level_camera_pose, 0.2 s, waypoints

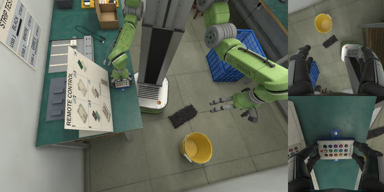R -87 779 431, 0 100 -1, 98 0 18, 89, tips 18 -53 147, 18 52 147, -18 52 147, -18 -53 147. L 444 568 190, 0 100 0, -99 0 13, 126, tips 18 74 147, 18 -74 147, -18 -74 147, -18 74 147. Base. Camera 1584, 7 92 40, 100 -8 0
R478695358500600499598500518089t500500500i500500500m500500500r500500500 L611642298500600500401500513126t500500500i500500500m500500500r500500500 B500500500

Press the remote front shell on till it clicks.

R478695358500600499598500518075t500501500i500496500m500497500r500505500 L611642297
